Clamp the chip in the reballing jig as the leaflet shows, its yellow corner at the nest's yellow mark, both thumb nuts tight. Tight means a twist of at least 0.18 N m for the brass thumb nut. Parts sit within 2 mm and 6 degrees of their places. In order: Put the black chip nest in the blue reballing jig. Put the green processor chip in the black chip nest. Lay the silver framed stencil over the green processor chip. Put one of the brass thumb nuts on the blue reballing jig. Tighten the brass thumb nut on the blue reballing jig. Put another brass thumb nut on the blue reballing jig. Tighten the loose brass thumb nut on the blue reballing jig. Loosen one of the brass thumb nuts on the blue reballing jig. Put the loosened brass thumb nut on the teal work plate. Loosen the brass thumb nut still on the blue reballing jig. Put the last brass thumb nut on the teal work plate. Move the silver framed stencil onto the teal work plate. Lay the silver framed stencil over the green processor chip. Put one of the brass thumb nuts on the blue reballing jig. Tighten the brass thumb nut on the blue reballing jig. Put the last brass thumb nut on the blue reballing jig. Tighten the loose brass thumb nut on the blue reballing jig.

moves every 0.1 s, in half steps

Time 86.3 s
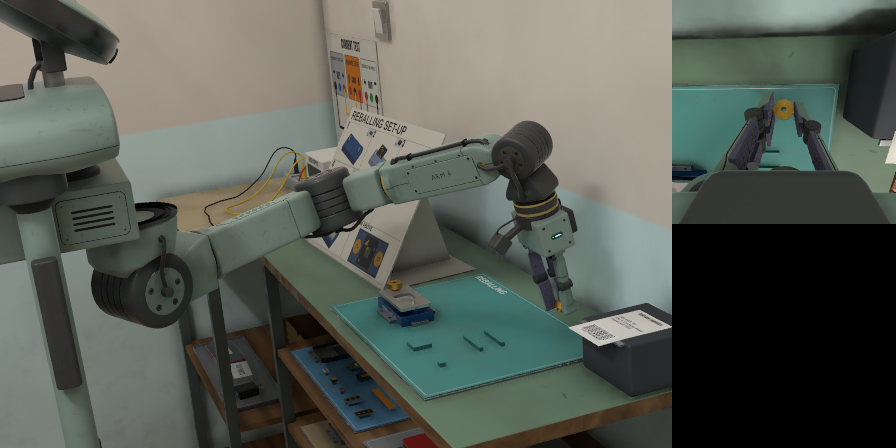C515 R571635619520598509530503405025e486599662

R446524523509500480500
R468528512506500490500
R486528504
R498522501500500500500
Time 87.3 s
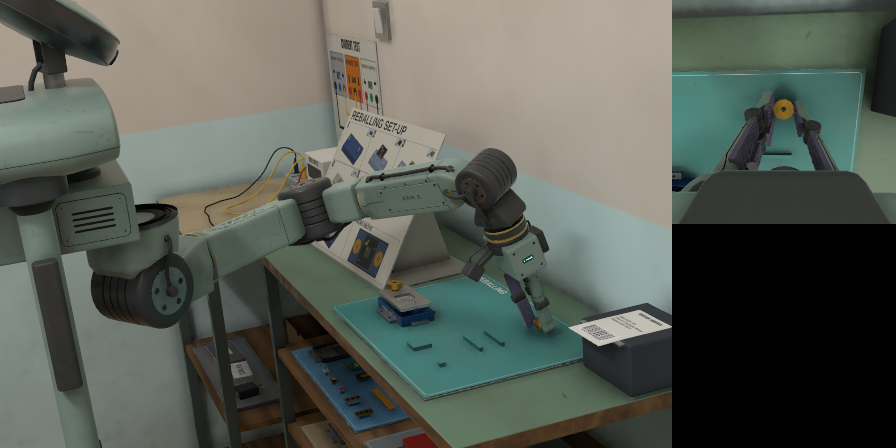C515 R563642622530595513530504405025e478604671

R497502499
R499504498499500498500
R502506499
R503508501
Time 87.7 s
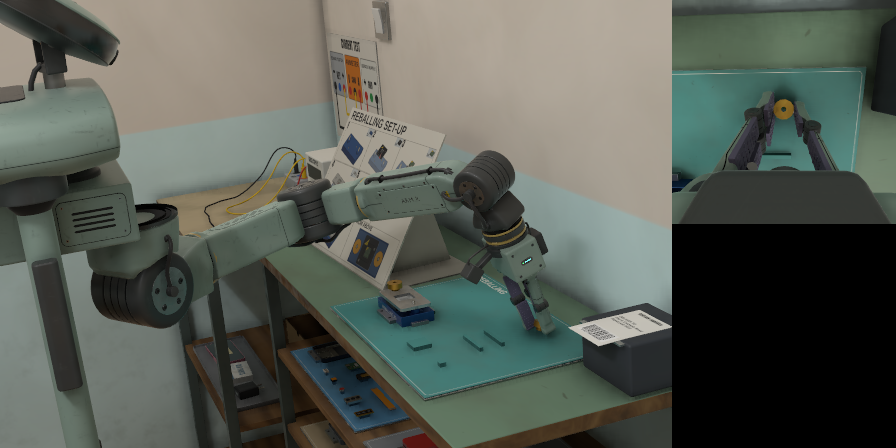C515 R563643622530594513530503405025e478605672

R501506502500500500515
R501504502
hold
hold
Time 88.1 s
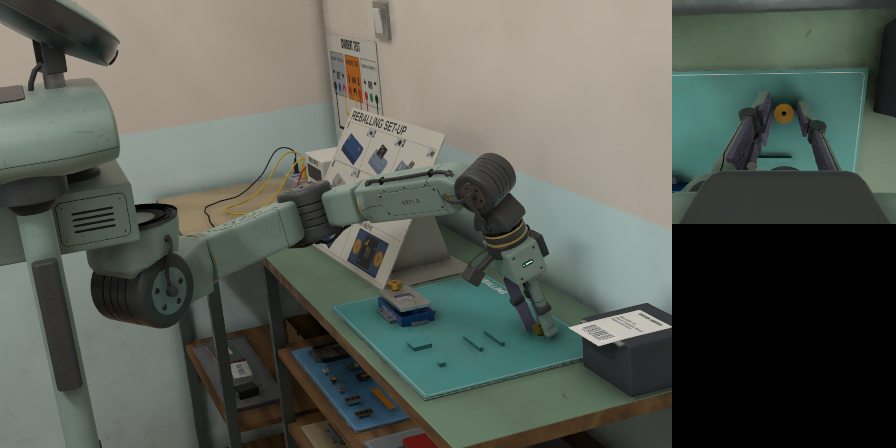C515 R563644622530594513530503405038e478606672

hold
hold
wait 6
R500498500494500510500
R500496500492500521500
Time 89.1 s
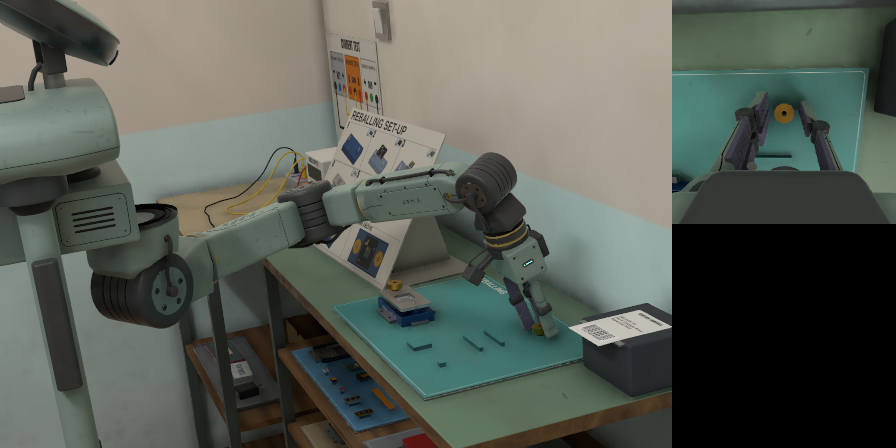C515 R563644622528595511530503405040e478606671

R500496500489500528500
R497500499488500530500
R497502499487500529500e524480474
R499504498488500523500e517470481
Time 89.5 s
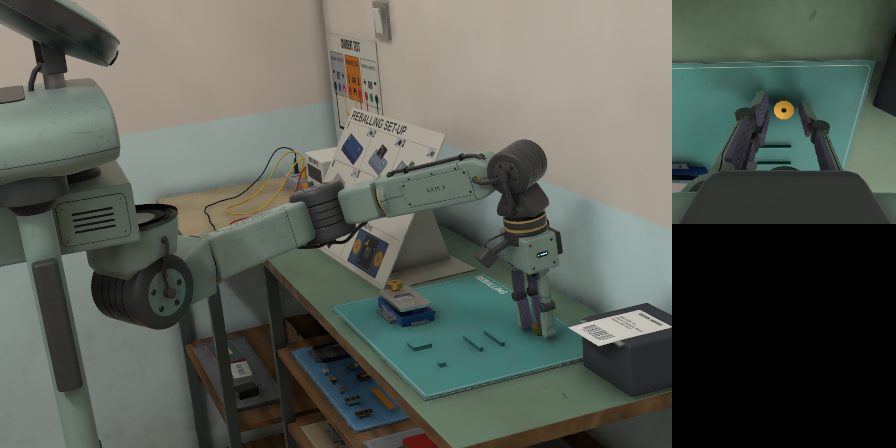C515 R563644622507600503529500404040e483604666

R500500500494500513500
R500500500
hold
R500500500500500500500
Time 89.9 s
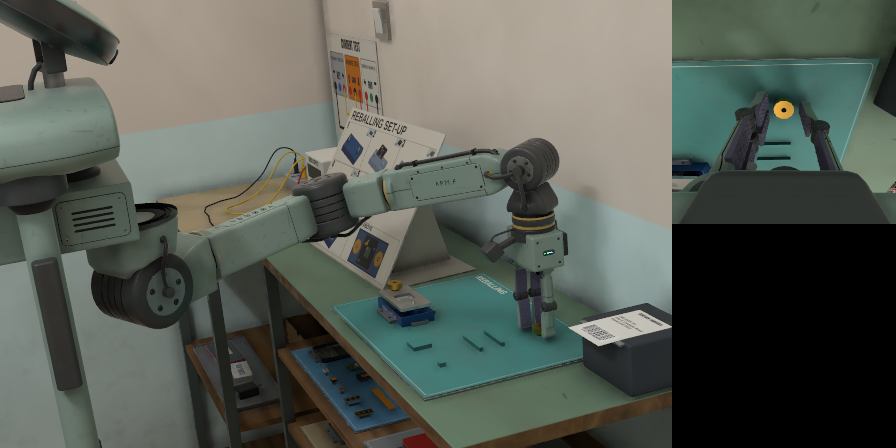C515 R563644622501600500529500404040e485601665

R500498500500500500481
hold
hold
hold
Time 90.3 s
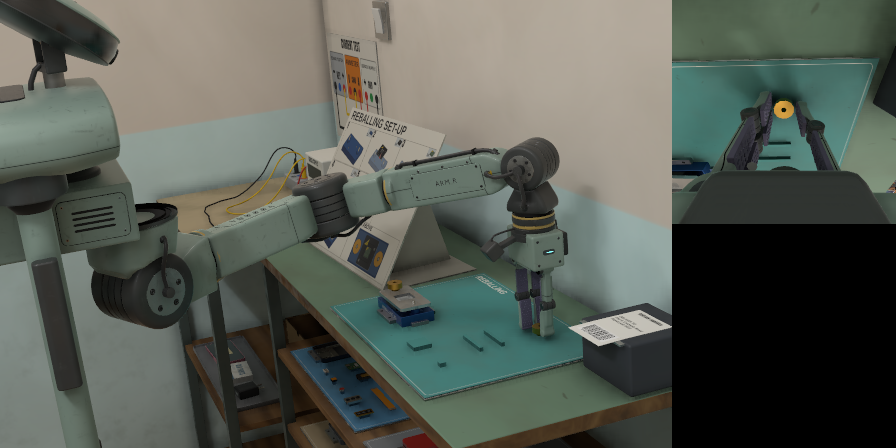C515 R563644622501600500529500404027e485601664

hold
hold
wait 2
R500494500
R500486500
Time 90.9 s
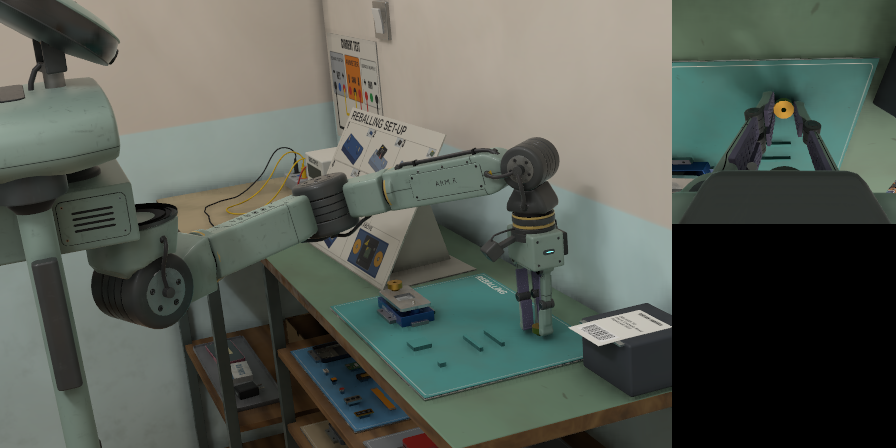C515 R563644622501600500529500404024e485601664

R500476500
R497470502500496500500e497468499
R485468509500482500500e483454510
R467468519500464500500e469458523
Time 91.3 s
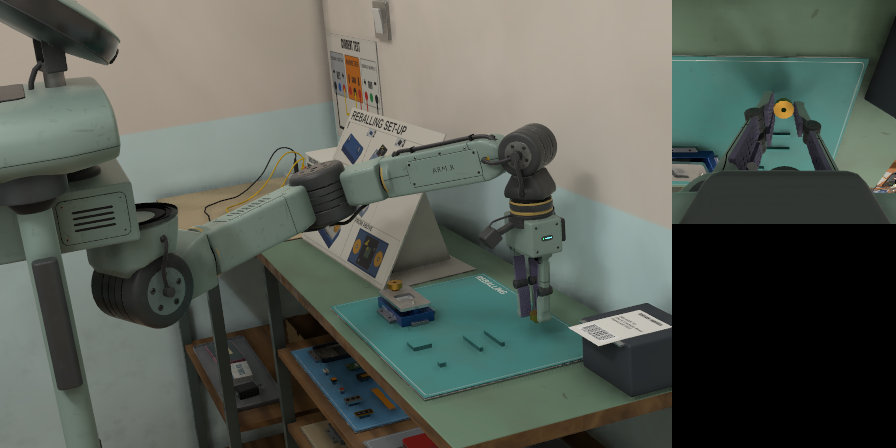C515 R562639622501600500532500405024e483595665

R450474530500444500500
R436478538498428501500
R430480539498420501500e435474548
R427482541498416501500e423448543
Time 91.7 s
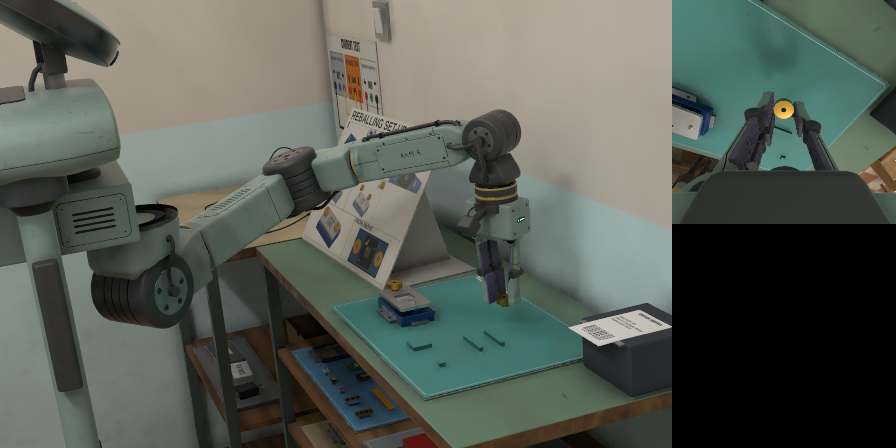C515 R549633630501600500575499434024e471590675

R427486541499418503500e425456538
R428488543499418503500e424472536
R428490543498416501500e422476533
R427492541498418501500e420478529
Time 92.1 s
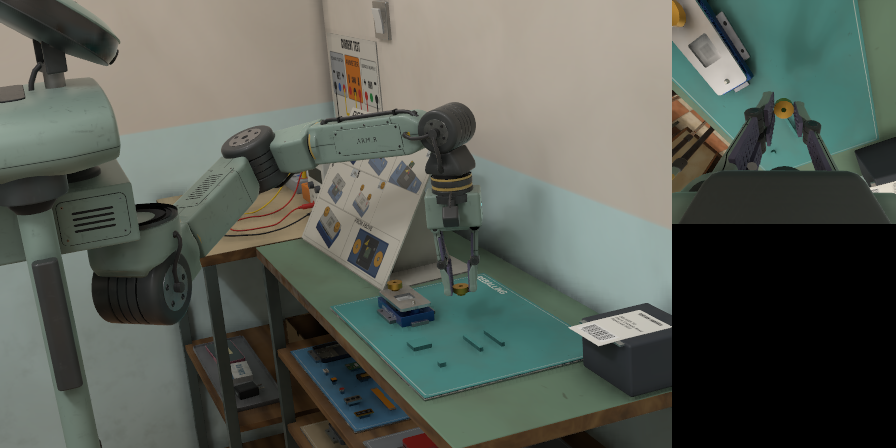C515 R535630638501600500598499482024e454582683

R430496539498422501500e423480523
R440500536498428501500e429482517
R452506529499442503500
R466512520499460503500
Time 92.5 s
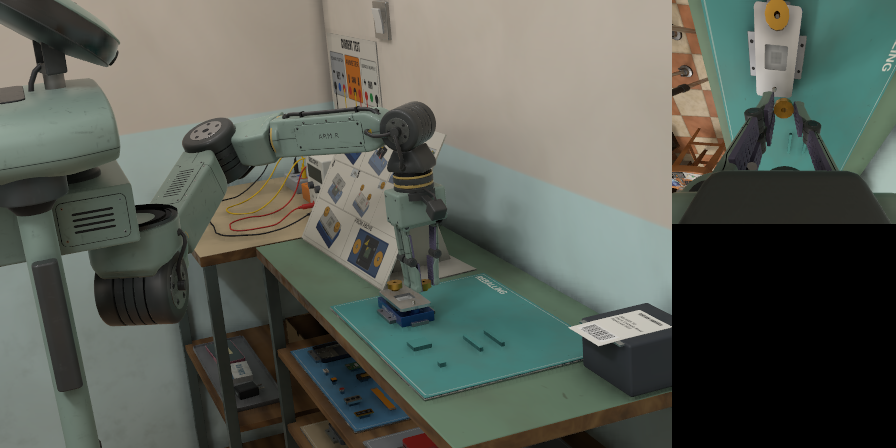C515 R520630647501600500591499541024e439579687

R481516511500478500500
R493514504
hold
hold
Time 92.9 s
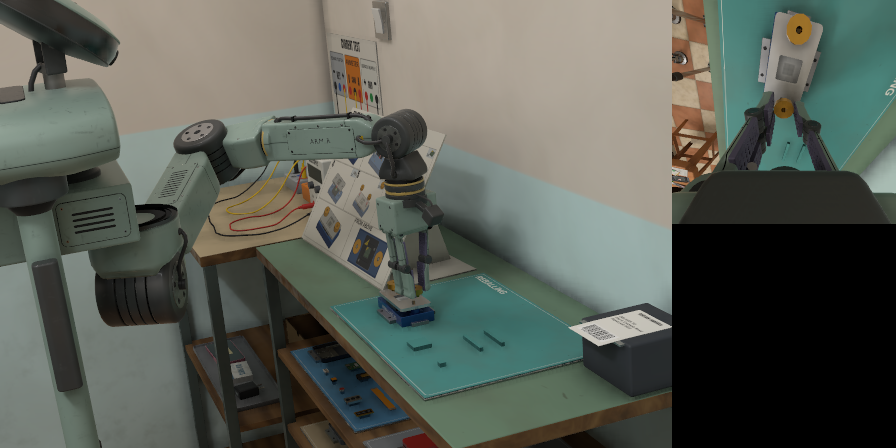C515 R517633648501600500586499550024e436579688

hold
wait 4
R500502500
R497506502
R494510501501500502500
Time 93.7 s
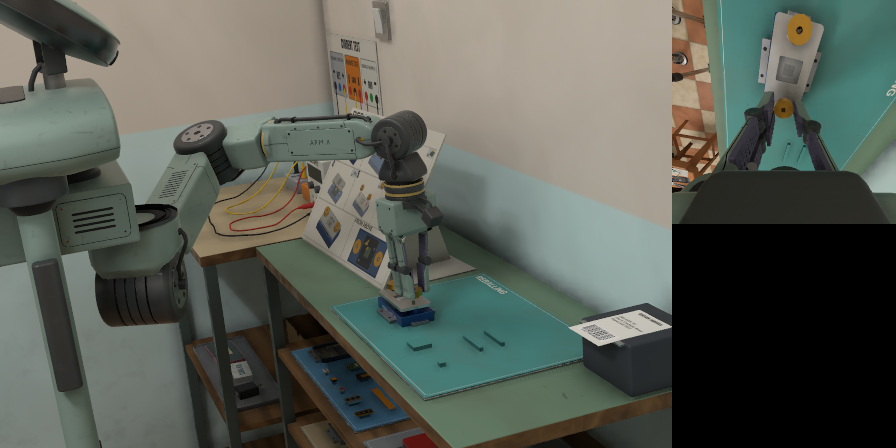C515 R517634648501600500587499550024e436580688

R496510500
R498510501
R500510500
R500510500
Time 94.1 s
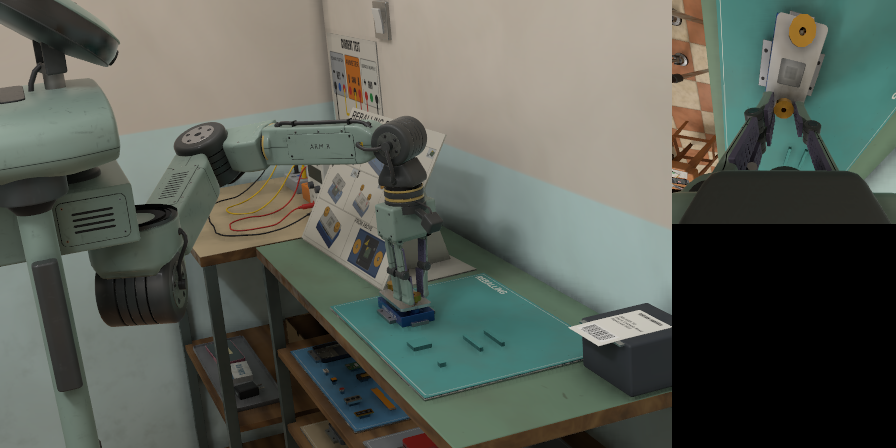C515 R517636648500600500587500550024e436580688

hold
R500500500
hold
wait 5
R501500502500550500500
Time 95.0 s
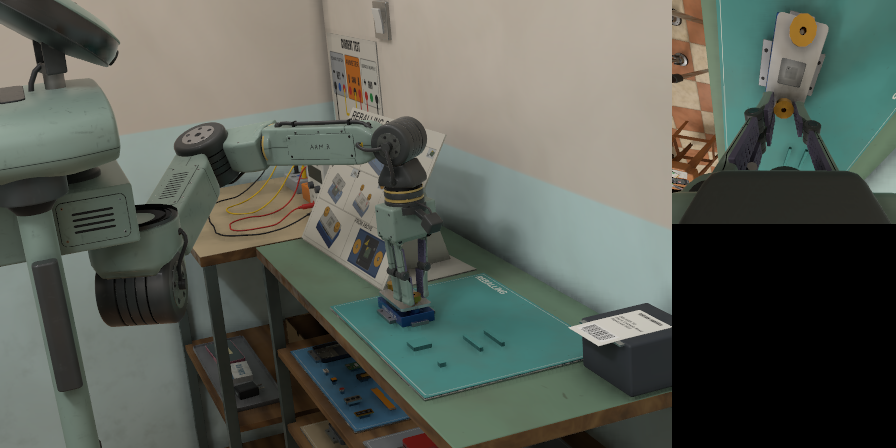C515 R517636648500600500587500550024e436581688

R501500502500600500500e508536509
R501500502500618500500
R500500500500622500500e509534507
R500500500500618500500
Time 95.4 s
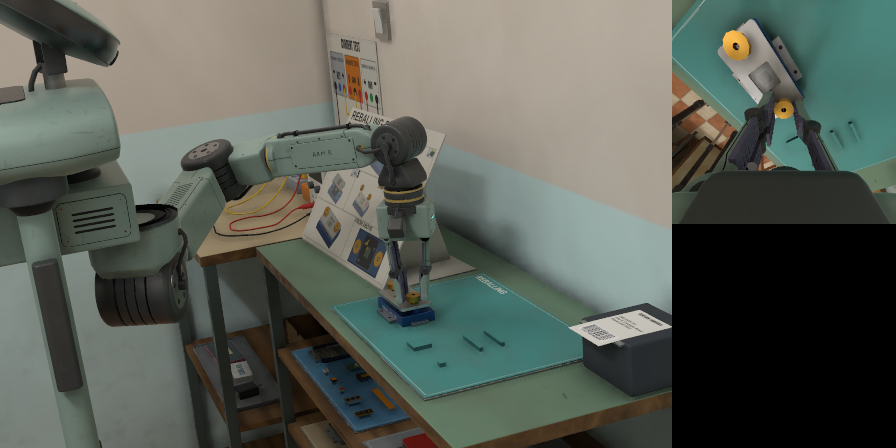C515 R517636648500600500592500461024e437588690

R500500500500620500500e507520503
R500500500500618500500e499492498
R500500500500622500500
R500500500500622500500e504506500
